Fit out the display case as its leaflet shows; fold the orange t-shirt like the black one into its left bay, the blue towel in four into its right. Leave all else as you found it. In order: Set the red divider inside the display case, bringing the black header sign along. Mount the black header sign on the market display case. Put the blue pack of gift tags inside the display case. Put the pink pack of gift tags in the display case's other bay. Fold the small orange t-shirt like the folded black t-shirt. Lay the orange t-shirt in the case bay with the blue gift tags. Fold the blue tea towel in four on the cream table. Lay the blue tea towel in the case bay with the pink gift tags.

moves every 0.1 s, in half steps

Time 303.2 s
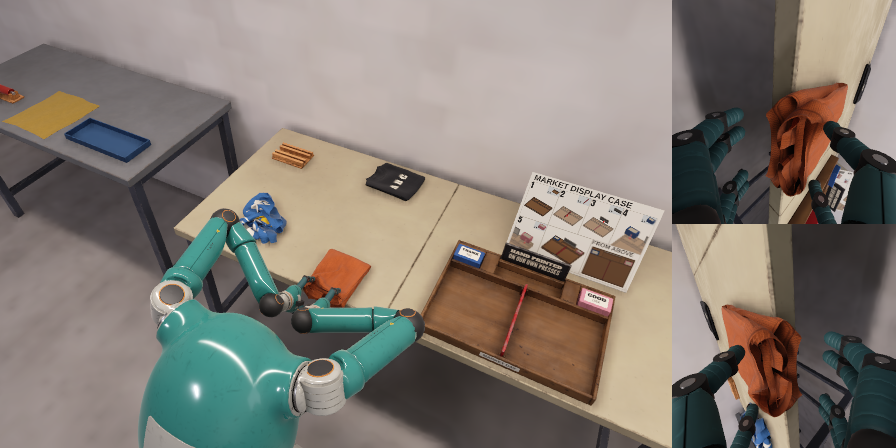C545 R491837493534565568466576445088t500447646i512552647m488552647e543790442 L469837506539564567528423557088t500553646i512448647m488448647e406771523

R510502517t500501500 L508502518t500498500e497492499
R511502519502500499500i500499500m500499500 L510502517502500499500i500501500m500501500e500490500
R511502519502500499500 L511502519
R511504519 L511504519
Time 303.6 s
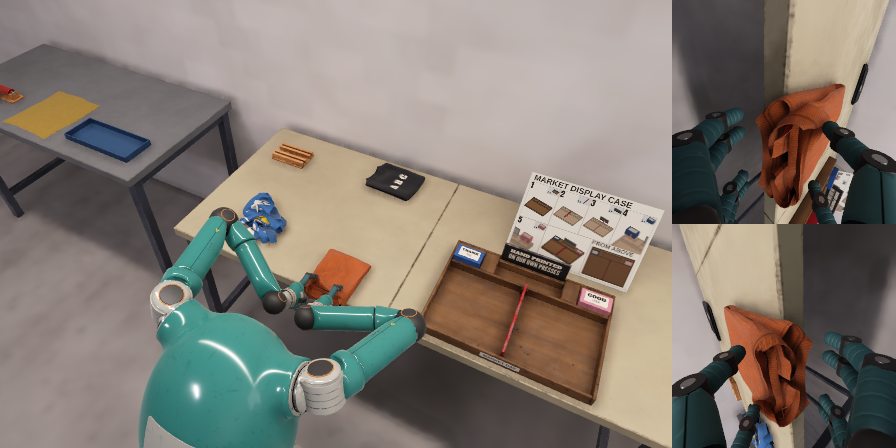C545 R493838497535563569467577446086t500448646i512551647m488552647e544790441 L471838510539563567528422556086t500552646i512448647m488448647e406770524

R511504519502500499500 L511504519502500499500i500501500m500501500
R507502512 L507502512
hold
L500500500
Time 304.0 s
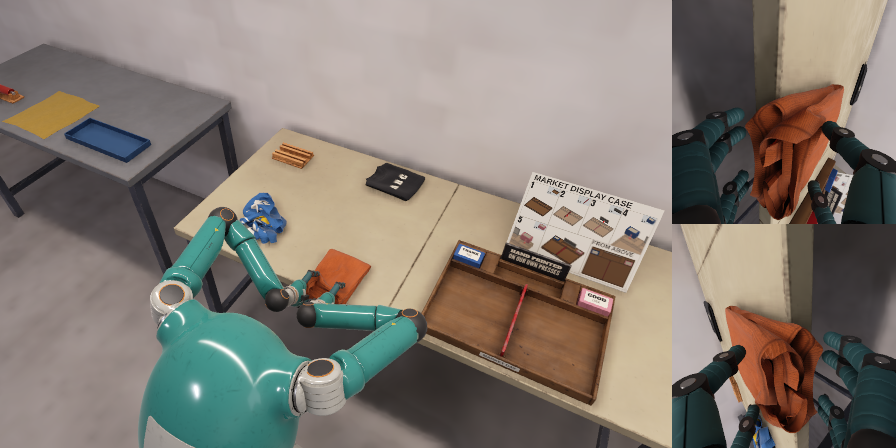C545 R495839499535563569467578446086t500448646i512551647m488551647e545789441 L472838513539562568528422556086t500552646i512449647m488449647e405770524

R500500500
hold
L500502500i500501500
R500502500498500501500t500504500i500497500m500497500 L500504500498500501500t500496500i500504500m500504500
R501506502i500496500m500496500 L501506502t500499500i500501500m500500499
R501506502498500501500t500501500i500499500m500499500 L501504502498500501500t500497500i500503500m500503500
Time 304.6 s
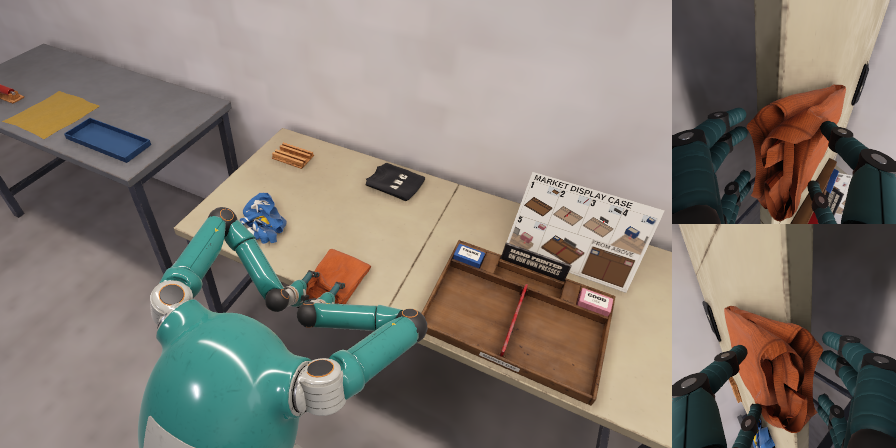C545 R495839500535563569467577446081t500451646i512549647m488549647e545789441 L472839513539563567528422556082t500550646i512451647m488451647e405770524

R501506502498500501500t500503500i500497500m500497500 L501504502498500501500t500499500i500503500m500502500
R501506502498500501500t500502500i500496500m500496500 L501504502498500501500t500497500i500504500m500505500
R501506502498500501500t500503500 L501506502498500501500t500497500i500505500m500505500
R501506502498500501500t500502500i500496500m500496500 L501506502498500501500t500497500m500505500
